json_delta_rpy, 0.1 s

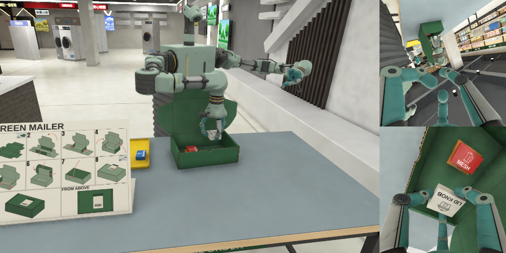R 459 -186 107, 0 0 -100, -91 41 0, 49, tips 0 -29 146, 30 17 146, -30 17 146. L 460 330 273, 14 -96 -23, 97 18 -16, 9, tips 0 0 147, 16 -10 108, -17 -9 108. Base. Camera 1152 -873 553, -72 57 -39, 61 79 2

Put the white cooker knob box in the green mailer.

{"right": {"position": {"x": -0.2, "y": 0.1, "z": -17.3}, "grip": 0.24}}
